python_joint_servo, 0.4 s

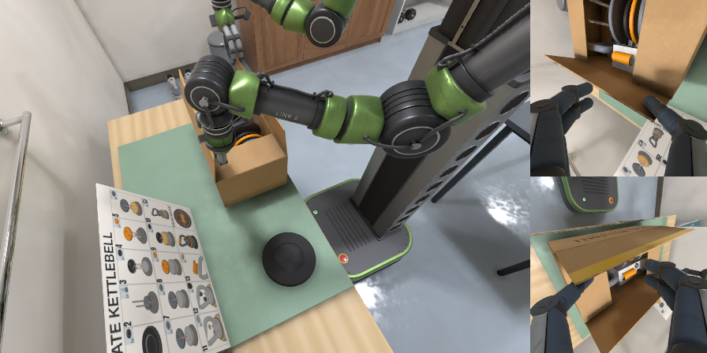R joints 48 8 105 2 -110 -135, 376 -446 291, 6 64 -77, -1 77 64, 69, tips 0 -43 146, 12 43 147, -12 43 147. L joints -31 22 83 -2 -101 -56, 549 -136 288, 10 -64 -76, 0 76 -65, 70, tips 0 44 146, 12 -43 147, -12 -43 147. Torso joints 780. Base. Camera 575 333 776, -18 -52 -83, -92 40 -5
right.servo_j([0.841, 0.131, 1.825, 0.038, -1.915, -2.364])
right.gripper.move(0.069)
right.move_thumb(0.000, -0.043, 0.146)
right.move_index(0.012, 0.043, 0.147)
right.move_middle(-0.012, 0.043, 0.147)
left.servo_j([-0.540, 0.388, 1.453, -0.039, -1.770, -0.973])
left.gripper.move(0.070)
left.move_thumb(0.000, 0.044, 0.146)
left.move_index(0.012, -0.043, 0.147)
left.move_middle(-0.012, -0.043, 0.147)
torso.move(0.780)
base.move(0.000, 0.000, 0.000)

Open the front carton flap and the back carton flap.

right.servo_j([1.074, -0.052, 1.947, 0.106, -1.836, -2.518])
left.servo_j([-0.505, 0.520, 1.155, -0.132, -1.485, -0.872])
base.move(0.000, 0.000, 0.001)
